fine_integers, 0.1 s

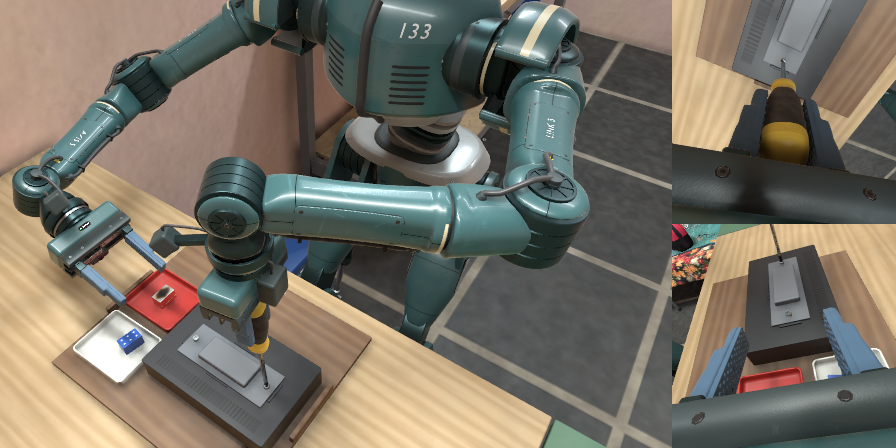R 530 -145 135, 0 93 -37, 100 0 -1, 66. L 527 83 210, 1 -1 -100, -98 -19 -1, 29. Base. Camera 781 375 773, -58 -39 -72, -56 83 0
52953,-14505,13519,-14847,-14781,-9964,6573,52680,8298,21020,-24191,20042,-166,2877,0,0,0

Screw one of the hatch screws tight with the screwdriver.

52990,-14486,13499,-14848,-14781,-9964,6573,52539,8315,20920,-18685,25153,-69,34,-17,21,-1
